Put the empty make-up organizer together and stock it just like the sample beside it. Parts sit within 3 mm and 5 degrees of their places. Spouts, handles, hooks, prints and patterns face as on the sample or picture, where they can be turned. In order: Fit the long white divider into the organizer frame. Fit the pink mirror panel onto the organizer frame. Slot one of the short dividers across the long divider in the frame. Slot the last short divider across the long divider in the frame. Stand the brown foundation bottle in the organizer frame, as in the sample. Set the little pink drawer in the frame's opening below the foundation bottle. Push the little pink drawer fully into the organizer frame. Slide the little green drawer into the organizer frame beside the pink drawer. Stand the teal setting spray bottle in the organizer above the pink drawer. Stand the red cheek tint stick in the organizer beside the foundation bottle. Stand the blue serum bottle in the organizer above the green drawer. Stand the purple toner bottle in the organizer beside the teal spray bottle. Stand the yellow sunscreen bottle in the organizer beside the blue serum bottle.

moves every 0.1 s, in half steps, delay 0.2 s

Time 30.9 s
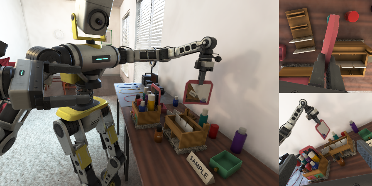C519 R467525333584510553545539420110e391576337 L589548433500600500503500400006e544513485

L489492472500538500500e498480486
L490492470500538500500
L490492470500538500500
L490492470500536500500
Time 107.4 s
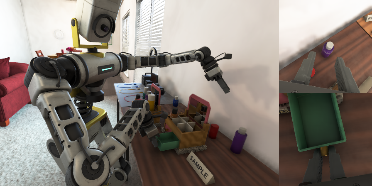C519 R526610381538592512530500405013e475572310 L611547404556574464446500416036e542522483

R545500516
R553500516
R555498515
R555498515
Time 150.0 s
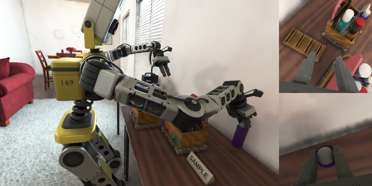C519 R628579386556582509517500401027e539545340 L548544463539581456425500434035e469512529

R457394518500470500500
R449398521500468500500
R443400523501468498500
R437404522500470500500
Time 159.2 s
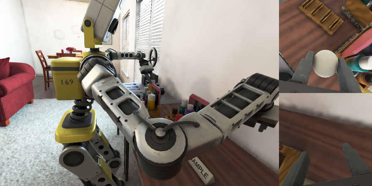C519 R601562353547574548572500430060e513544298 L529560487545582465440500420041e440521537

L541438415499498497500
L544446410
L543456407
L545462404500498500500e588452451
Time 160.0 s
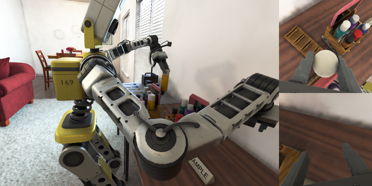C519 R601562353547574548572500430060e513544298 L546536451546582467442500419041e475504523

L547488398
L547494398500498500500
L546498400500498500500
L548504401
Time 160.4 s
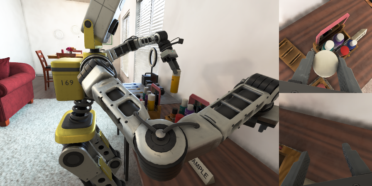C519 R601562353547575548572500430060e513544298 L557533429547582467443500418041e491498507

L548510401499498497500
L547516403
L543524412500498500500
L536530424
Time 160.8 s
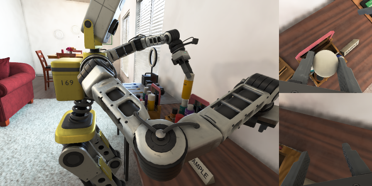C519 R601562353547575548572500430060e513544298 L567534408547582468444500417041e503497486

L525532452
L514526478
L506516496
hold
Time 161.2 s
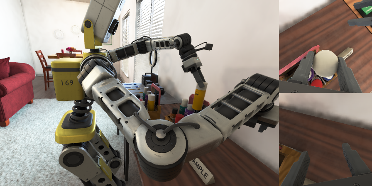C519 R601562353546574548572500430060e513544298 L574540391547582468444500417041e508501468

hold
hold
hold
L499508502
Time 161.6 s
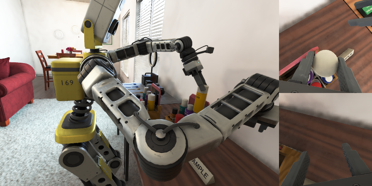C519 R601562353546574548572500430060e513544298 L575542391547582468444500417041e509502468

L497520501
L497540501498498499500
L499556502
L499566502
L500566500
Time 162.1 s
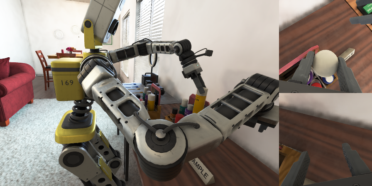C519 R601562353546574548572500430060e513544298 L575546391548582468445500417041e509504469

L500568500e505520498
L499566502e506522496
L497556501
L497546501
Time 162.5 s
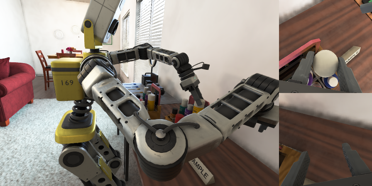C519 R601562353546574548572500430060e513544298 L575559391548582468445500416041e511509469

L498530499
L500520500
L500508500
hold
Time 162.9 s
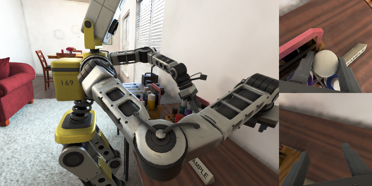C519 R601562353546574548572500430060e513544298 L575572391548582468445500416041e511514469

hold
L500500500500500500512
hold
hold
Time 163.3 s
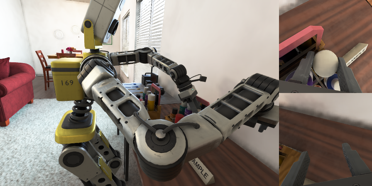C519 R601562353546574548572500430060e513544298 L575573391548582468445500416041e512515469

L500500500
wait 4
L497488501
L494474504
L485454508499498497500
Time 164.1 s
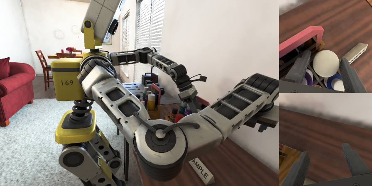C519 R601562353546574548572500430060e513544298 L575573391548582468445500416053e512515469

L470442514497494496511
L443450520494486490500
L422464525491478482521
L410478526489476478500
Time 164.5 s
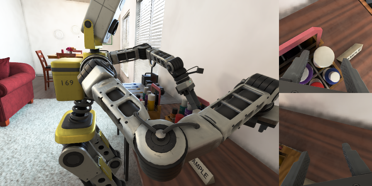C519 R601562353546574548572500430060e513544298 L571564393550581468447500415058e510509473

L408484527490474479500
L413488525492476480500
L426490523492478480500
L446492517494484486500
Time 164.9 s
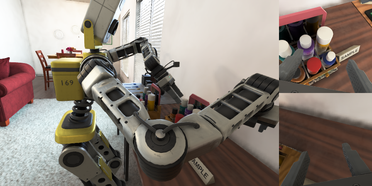C519 R601562353546574548572500430060e513544298 L553558398566570473462500408079e505499481

L468494510497490492500
L487498504
L495500502
hold
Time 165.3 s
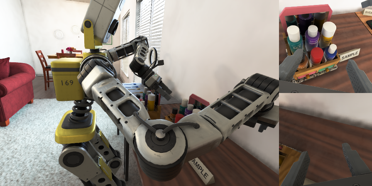C519 R601562353546574548572500430060e513544298 L541556402576561479473499404079e504497481

hold
hold
hold
hold
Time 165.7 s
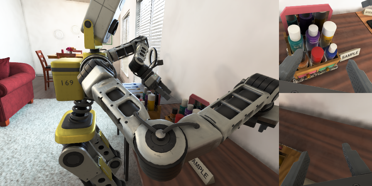C519 R601562353546574548572500430060e513544298 L540556402576561479473500404079e504497481

hold
hold
hold
hold
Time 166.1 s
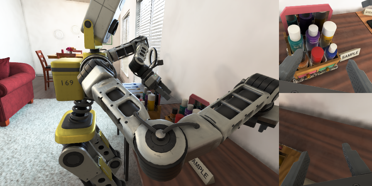C519 R601562353546574548572500430060e513544298 L540556402576561479473500404079e504497481

done
